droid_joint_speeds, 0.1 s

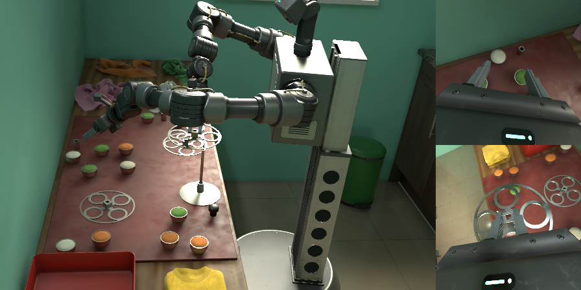R joints 112 -10 -97 94 -34 5 -66, 396 272 242, -2 70 -71, 100 3 0, 22. L joints 99 29 -107 82 -40 -13 -62, 754 171 145, 65 -28 -71, -40 -92 0, 73. Torso joints 661. Base. Camera 322 1813 1083, 0 -87 -50, -100 -4 8

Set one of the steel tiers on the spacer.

[-0.03, -0.16, 0.02, -0.04, 0.05, -0.08, -0.04, 0.89, 0.00, 0.00, 0.00, 0.00, 0.00, 0.00, 0.00, 0.33, 0.000, 0.000, 0.000, 0.00]
